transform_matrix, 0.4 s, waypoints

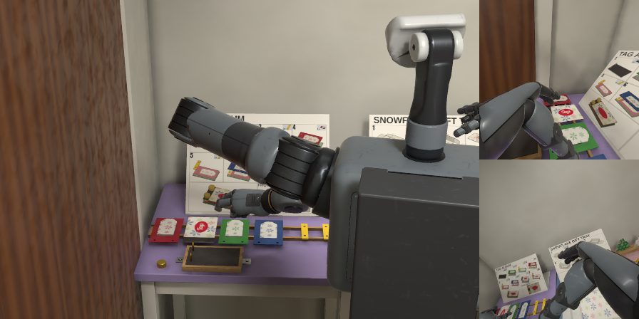R 490 -93 1213, 12 86 -50, 99 -15 -1, 96, tips 17 -13 122, 29 106 123, 6 107 125, -18 107 121. L 521 430 915, 64 30 -71, 25 -95 -17, 96, tips 17 13 122, 29 -106 123, 6 -107 125, -13 -40 67. Base. Camera -1015 39 1787, 88 23 -42, 25 -97 -1
right matrix: 0.080 0.989 0.124 0.490 0.497 -0.147 0.855 -0.093 0.864 -0.007 -0.503 1.213; gripper: 0.096; thumb: 0.017 -0.013 0.122; index: 0.029 0.106 0.123; middle: 0.006 0.107 0.125; ring: -0.018 0.107 0.121
left matrix: 0.729 0.254 0.636 0.521 0.072 -0.952 0.298 0.430 0.681 -0.172 -0.712 0.915; gripper: 0.096; thumb: 0.017 0.013 0.122; index: 0.029 -0.106 0.123; middle: 0.006 -0.107 0.125; ring: -0.013 -0.040 0.067
base: 0.000 0.000 0.000

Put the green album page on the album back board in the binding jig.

left matrix: 0.731 0.254 0.634 0.520 0.047 -0.945 0.324 0.442 0.681 -0.207 -0.702 0.917; ring: -0.013 -0.040 0.066
